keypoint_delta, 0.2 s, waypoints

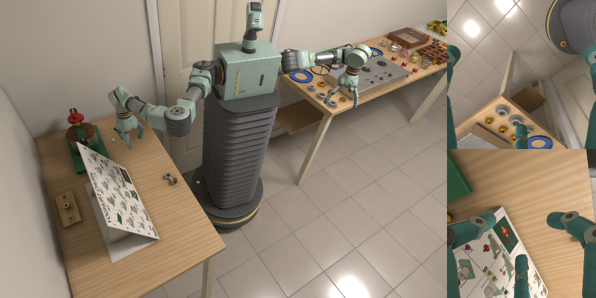R -353 938 892, 0 100 0, 93 1 -37, 67, tips 0 -41 146, 36 21 146, -36 21 146. L 649 827 1148, 0 100 -1, -94 0 -35, 142, tips 0 82 147, 71 -41 147, -71 -41 147. Base. Camera 1113, 5 73 68, 100 -7 0

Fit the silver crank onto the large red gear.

R552524459507500521491499474t500500500i501501500m500500500 L500500499500500501500500502 B500500500
